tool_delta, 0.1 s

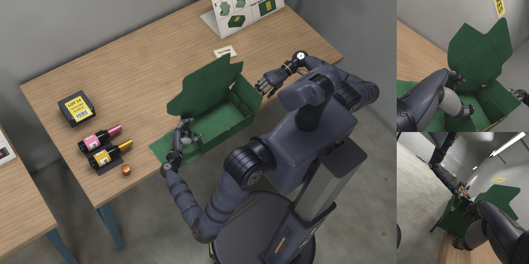R 346 1614 1162, -44 84 -31, -69 -54 -49, 64, tips 15 8 125, 21 88 125, 4 87 126, -12 87 122, -27 86 110. L 46 1638 1005, 82 10 56, 55 14 -83, 59, tips 22 -11 124, 24 -86 125, 8 -86 125, -10 -41 65, -21 -39 59. Base. Camera 2502, 3 86 52, 100 -4 0

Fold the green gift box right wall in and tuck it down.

R497511498497501499460t502531495i500482499m500491499r500496500l500499499 L496500500500500500503t493502501i500500500m498500500r500500500l500500500 B500500500
